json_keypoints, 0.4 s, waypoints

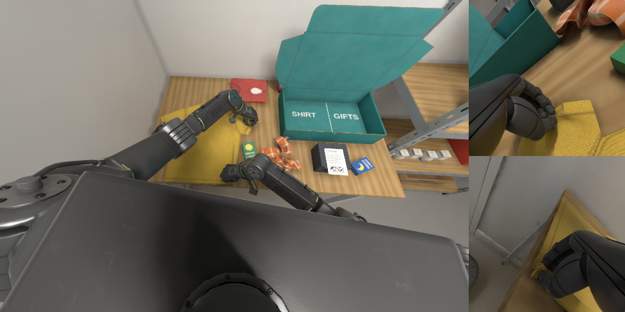R 281 60 812, 0 0 -100, -6 100 0, 2, tips 14 37 100, 18 50 104, 4 52 104, -10 51 102, -24 52 92. L 581 20 812, 0 0 -100, -28 96 0, 2, tips 14 -35 102, 18 -49 104, 4 -52 104, -10 -50 102, -24 -52 92. Base. Camera 111 10 1467, 40 7 -91, 18 -98 0
{"right": {"points": [280.9, 59.2, 931.7, 282.1, 48.6, 811.6, 280.8, 70.6, 811.7], "thumb": [13.7, 36.7, 100.0], "index": [17.5, 50.3, 103.5], "middle": [3.5, 52.4, 103.5], "ring": [-10.1, 50.9, 102.4], "little": [-23.5, 52.2, 91.7]}, "left": {"points": [581.0, 20.5, 932.0, 578.2, 30.9, 812.0, 584.6, 9.3, 812.0], "thumb": [13.8, -35.4, 101.6], "index": [17.7, -48.9, 103.6], "middle": [3.7, -52.1, 103.9], "ring": [-10.2, -50.5, 102.3], "little": [-23.5, -51.8, 91.5]}, "base": [0.0, 0.0, 0.000]}

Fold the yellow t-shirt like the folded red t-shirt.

{"right": {"points": [280.8, 64.8, 928.6, 281.8, 54.8, 808.6, 280.6, 74.7, 808.6], "thumb": [15.5, 48.3, 95.3], "index": [17.1, 40.0, 100.6], "middle": [3.5, 46.6, 102.7], "ring": [-10.1, 46.6, 102.4], "little": [-23.6, 48.7, 91.7]}, "left": {"points": [579.6, 26.7, 928.4, 576.6, 36.7, 808.4, 582.5, 16.7, 808.5], "thumb": [13.2, -35.8, 101.5], "index": [17.7, -48.3, 103.7], "middle": [3.7, -49.9, 104.0], "ring": [-10.2, -47.9, 102.3], "little": [-23.5, -48.8, 91.5]}}
